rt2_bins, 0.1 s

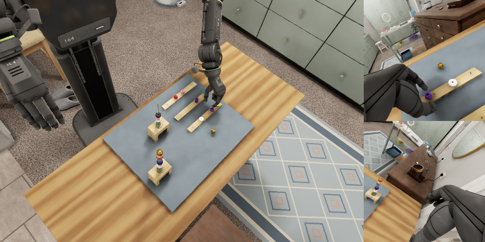R 499 -217 447, 0 0 -100, 100 0 0, 81, tips 13 -10 103, 18 89 104, 3 90 105, -11 90 102, -24 88 86. L 529 291 64, 4 -31 -95, -99 -15 0, 16, tips 13 -19 105, 13 -59 106, 5 -37 62, -8 -34 55, -18 -33 50. Base. Camera 873 -192 892, -36 35 -87, 61 79 7

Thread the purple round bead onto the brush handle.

0 128 128 128 128 128 128 0 128 128 128 128 128 128 128 128 128 128 128 128 128 128 128 130 129 126 128 128 128 205 128 128 128 128 128 128 128 128 128 128 128 128 128 128 128 128 128 128
